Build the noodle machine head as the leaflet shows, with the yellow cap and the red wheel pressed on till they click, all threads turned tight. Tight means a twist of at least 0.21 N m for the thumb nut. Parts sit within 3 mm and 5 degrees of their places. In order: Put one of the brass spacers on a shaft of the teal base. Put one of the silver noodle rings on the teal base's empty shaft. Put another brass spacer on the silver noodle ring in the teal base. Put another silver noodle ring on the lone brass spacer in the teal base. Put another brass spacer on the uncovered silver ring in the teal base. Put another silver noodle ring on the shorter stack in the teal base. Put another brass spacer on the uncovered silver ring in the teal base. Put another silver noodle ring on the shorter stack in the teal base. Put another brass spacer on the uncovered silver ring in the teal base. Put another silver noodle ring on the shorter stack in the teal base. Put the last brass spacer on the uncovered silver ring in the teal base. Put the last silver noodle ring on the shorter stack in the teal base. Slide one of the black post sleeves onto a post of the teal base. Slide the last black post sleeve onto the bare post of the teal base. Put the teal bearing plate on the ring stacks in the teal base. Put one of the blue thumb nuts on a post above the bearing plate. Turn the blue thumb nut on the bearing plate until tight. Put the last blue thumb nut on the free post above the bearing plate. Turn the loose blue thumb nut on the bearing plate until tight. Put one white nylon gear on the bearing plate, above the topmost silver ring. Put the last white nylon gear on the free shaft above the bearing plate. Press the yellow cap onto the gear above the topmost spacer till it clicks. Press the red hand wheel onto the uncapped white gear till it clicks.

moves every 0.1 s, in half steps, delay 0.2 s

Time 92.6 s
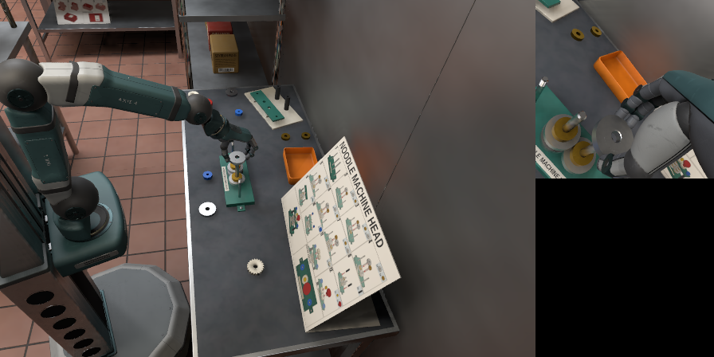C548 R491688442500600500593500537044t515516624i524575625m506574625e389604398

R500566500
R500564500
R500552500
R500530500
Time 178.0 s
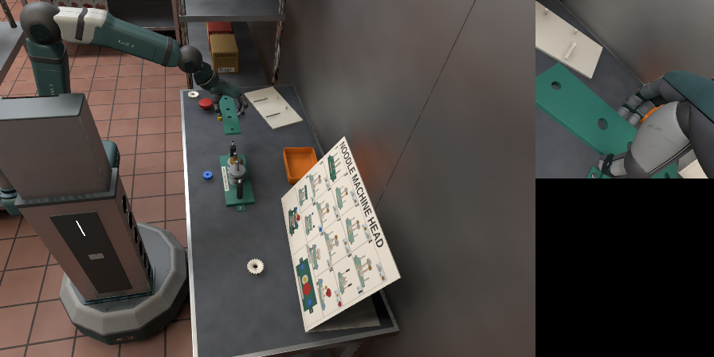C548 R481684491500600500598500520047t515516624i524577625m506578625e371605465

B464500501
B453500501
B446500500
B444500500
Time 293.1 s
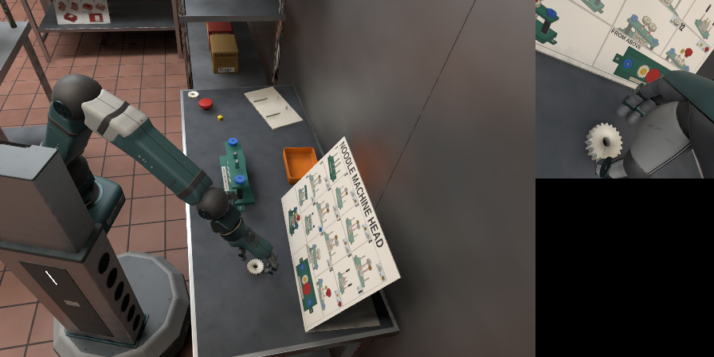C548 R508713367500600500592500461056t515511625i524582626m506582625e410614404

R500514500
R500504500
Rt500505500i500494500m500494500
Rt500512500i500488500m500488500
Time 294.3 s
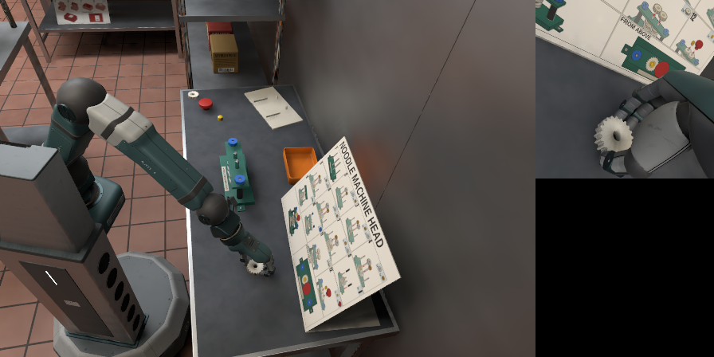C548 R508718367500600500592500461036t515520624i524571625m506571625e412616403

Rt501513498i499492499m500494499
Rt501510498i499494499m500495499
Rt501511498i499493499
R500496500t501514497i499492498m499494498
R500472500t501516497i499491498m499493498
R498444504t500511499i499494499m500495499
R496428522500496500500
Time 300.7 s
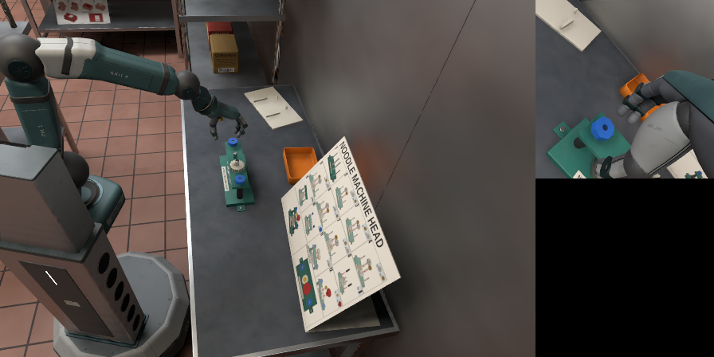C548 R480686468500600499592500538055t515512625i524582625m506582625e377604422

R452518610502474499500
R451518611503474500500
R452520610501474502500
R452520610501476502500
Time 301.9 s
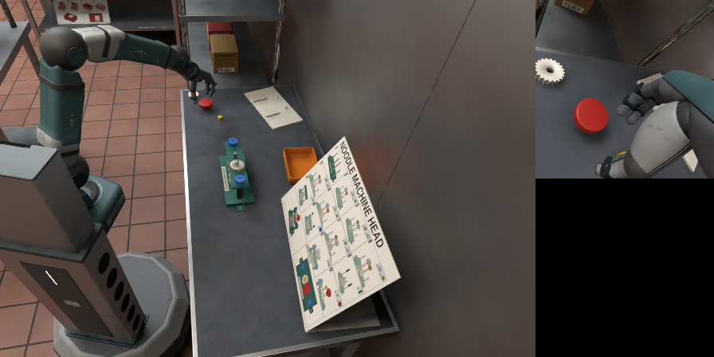C548 R451698535500600499559501581055t515512625i524582625m506582625e390610445

R455526595501486502500
R461532581500486500500
R473542555
R485546529503496500500
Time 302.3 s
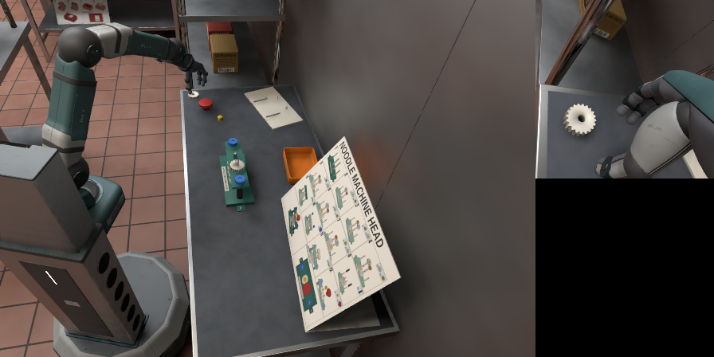C548 R442703556500600499548501588055t515512625i524582625m506582625e393616458

R492530512
hold
R500502500
hold
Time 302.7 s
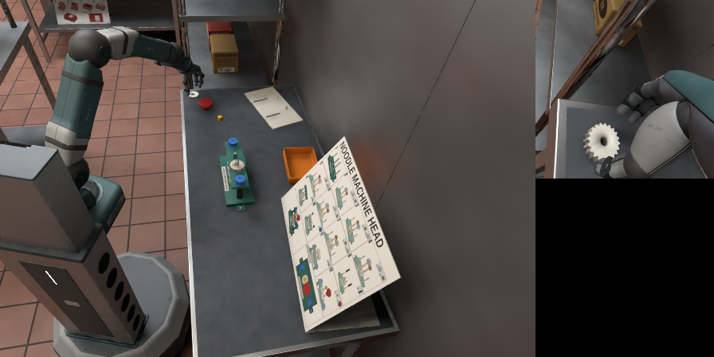C548 R438711564500600500544500590055t515512625i524582625m506582625e394620465

hold
hold
R500514500
R499526498
R500530500
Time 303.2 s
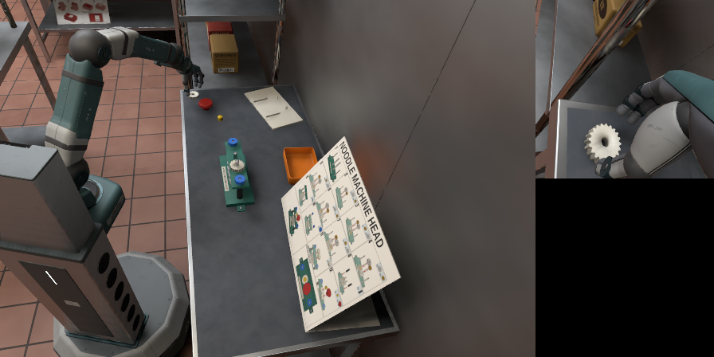C548 R438711564500600500544500590055t515512625i524582625m506582625e394620465

R500526500
R500516500
hold
hold
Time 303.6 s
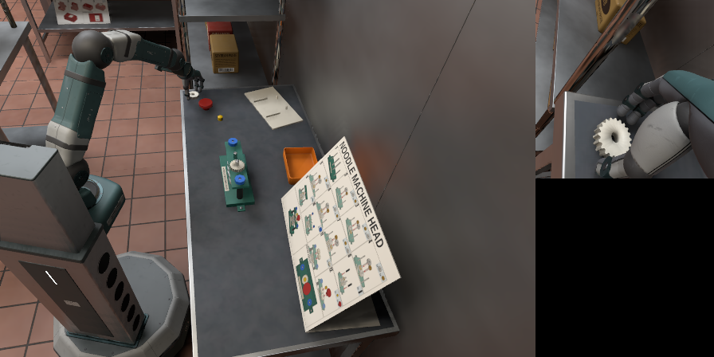C548 R438717564500600500544500590055t515512625i524582625m506582625e395622467

Rt500512500i500488500m500488500
hold
Rt500512500i500489500m500488500
Rt500503499i499499500m500499500
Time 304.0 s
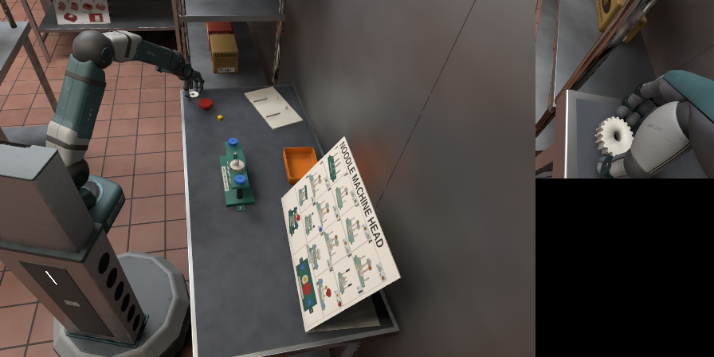C548 R438717564500600500544500590045t515516625i524575625m506576625e395622467

Rt501509498i499498500m500498499
Rt501515497i499495499m500496498
Rt501515497i499494499m500494498
Rt501516497i499491498m500492498
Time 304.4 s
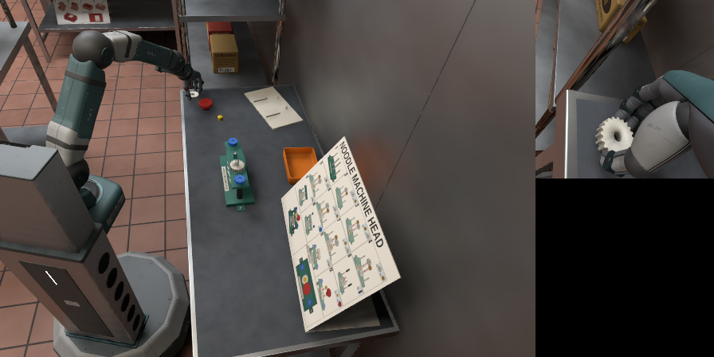C548 R438717564500600500544500590037t515520624i524572625m506572625e395622467

Rm500491498
hold
hold
R502474499
R502446496
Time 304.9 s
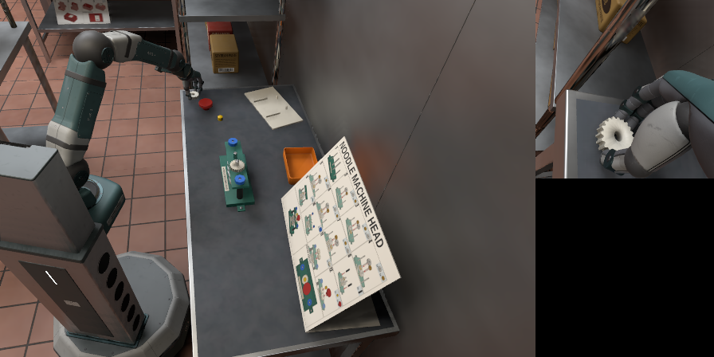C548 R438717564500600500544500590035t515521624i524571625m506572625e395622467

R507432481500502500500
R517438462500506500500
R530454437500510500500
R539470416500514500500
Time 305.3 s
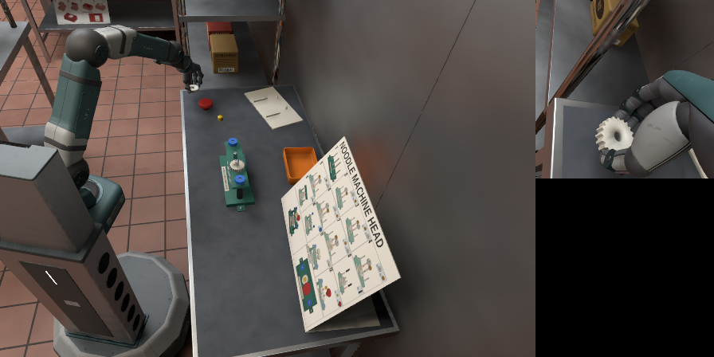C548 R439706561500600500545500589035t515521624i524571625m506571625e394619463

R544478404500516500500
R546482400500518500500
R547482399498520501500
R548482400498520501500
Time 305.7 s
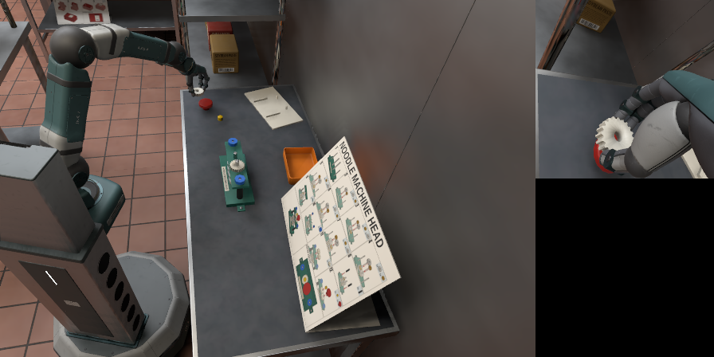C548 R447700543500600501554499584035t515521624i524571625m506571625e391612451

R548482400497520500500
R549482397497520500500
R549482397500522500500
R550482396500524500500
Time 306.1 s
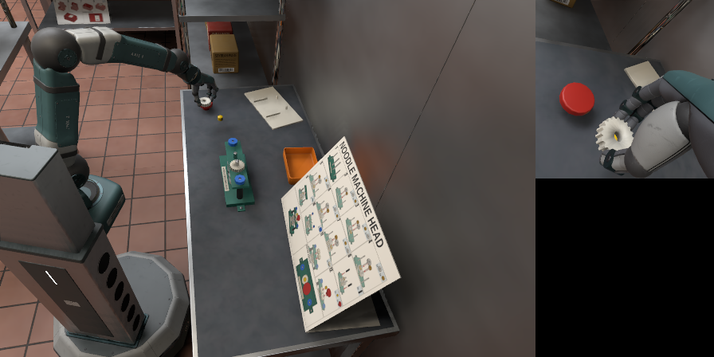C548 R457696522500600500567500575035t515521624i524571625m506571625e388607438

R550482396497524500500
R551482397497524500500
R550482396499524498500
R550482396499526498500
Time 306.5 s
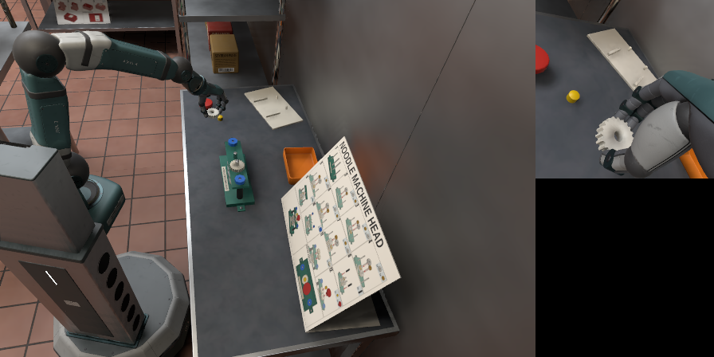C548 R467692500500600501579500562035t515521624i524571625m506571625e383605429

R549482394498526501500
R550482393498526501500
R550480393499526498500
R549482397499526498500
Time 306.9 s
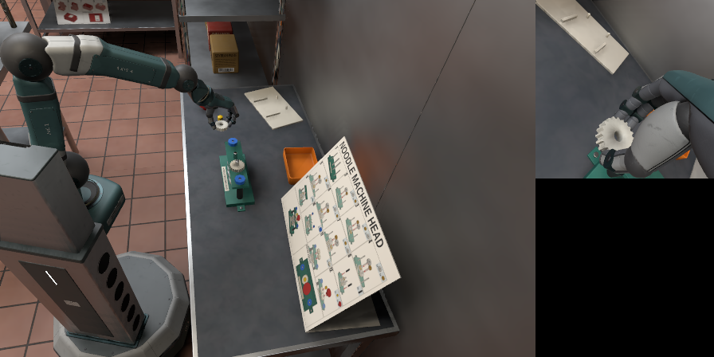C548 R477688479499600501589500545035t515521624i524571625m506571625e380604424

R544486404497522500500
R537492418497518500500
R525508444499514498500
R515522468
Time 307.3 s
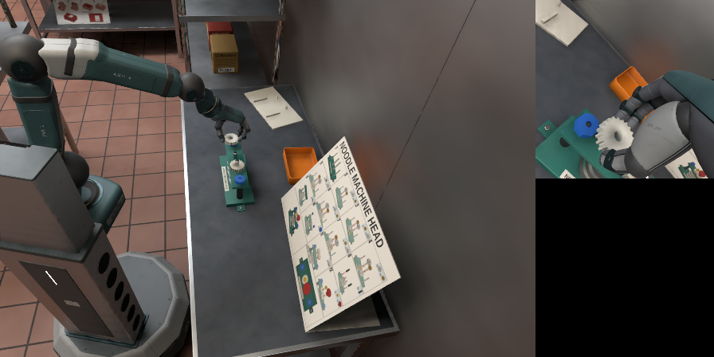C548 R486685459500600500596500529035t515521624i524571625m506571625e379604422

R508520485
hold
hold
hold
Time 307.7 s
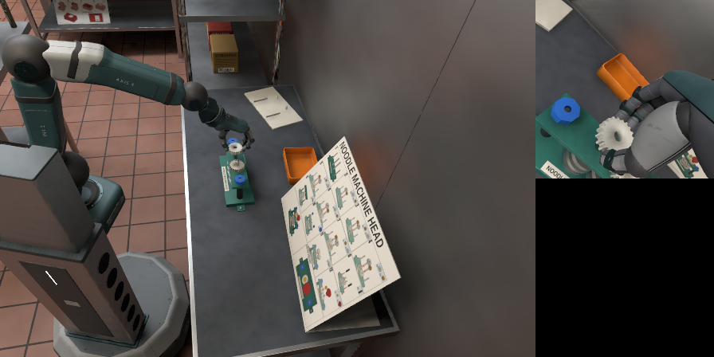C548 R489688453500600500597500525035t515521624i524571625m506571625e381604422

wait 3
Rt500516496m500492497
hold
hold
R500506500
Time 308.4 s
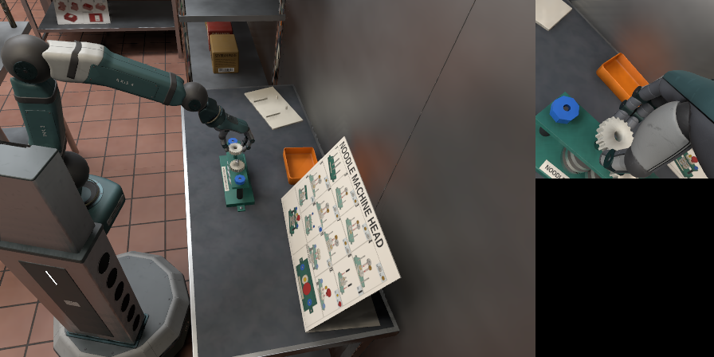C548 R489688453500600500597500525035t515521624i524571625m506571625e381604422

R500514500
R498518501
R498520501
R500526500
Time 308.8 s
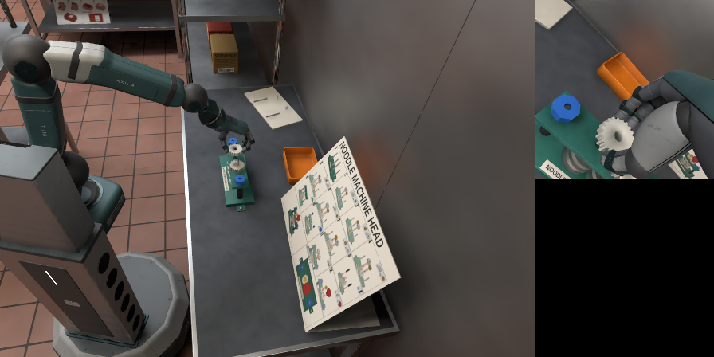C548 R489689453500600500597500525035t514521624i524571625m506571625e382605423

R500532500
R500522500
hold
R500500500
